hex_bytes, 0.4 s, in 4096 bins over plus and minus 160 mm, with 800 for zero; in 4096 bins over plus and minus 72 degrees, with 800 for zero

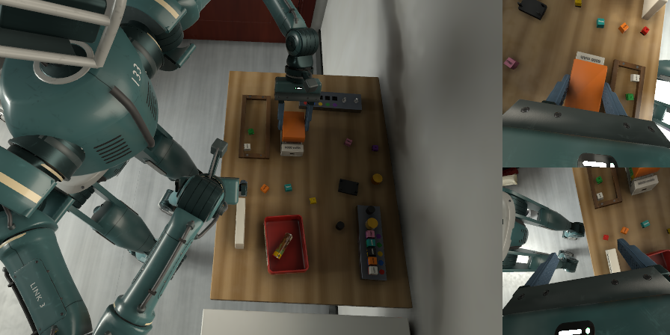R -67 719 311, 3 87 50, 100 -1 -5, 110. L 123 792 511, -2 83 -56, -100 0 4, 57. Base. Camera 841, 1 90 44, 100 -2 0

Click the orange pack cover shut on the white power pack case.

8008008008008008000007EA7FC8788007F3802919800800800
